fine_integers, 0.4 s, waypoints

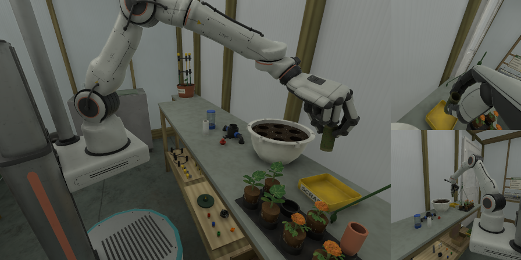R 556 -604 228, 24 -24 -94, -10 -97 22, 23, tips 22 41 176, 34 85 178, 9 85 177, -14 61 79, -31 60 72. Base. Camera -79 -722 455, 59 70 -41, 76 -65 -2
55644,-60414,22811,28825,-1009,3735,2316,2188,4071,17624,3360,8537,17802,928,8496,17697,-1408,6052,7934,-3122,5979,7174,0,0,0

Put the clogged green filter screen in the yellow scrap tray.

54530,-65251,12844,28393,-2099,3438,847,2389,7870,16224,3033,6630,17093,819,6865,16964,-1426,6038,7949,-3047,5939,7209,-6,13,2
